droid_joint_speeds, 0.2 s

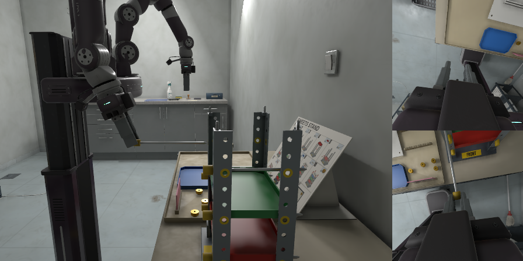R joints 70 16 39 128 -62 -23 -8, 218 -392 286, 37 0 -93, 0 -100 1, 16. L joints 28 6 28 114 0 32 -27, 330 329 388, 0 0 -100, 1 -100 0, 34. Torso joints 929. Base. Camera 386 -1042 444, -1 98 -20, 100 0 -1

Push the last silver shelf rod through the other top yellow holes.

[-0.18, 0.05, -0.05, -0.05, 0.07, 0.01, 0.12, 1.00, -0.01, 0.00, 0.00, 0.00, 0.00, 0.00, 0.01, 0.64, 0.000, 0.000, 0.000, 0.00]
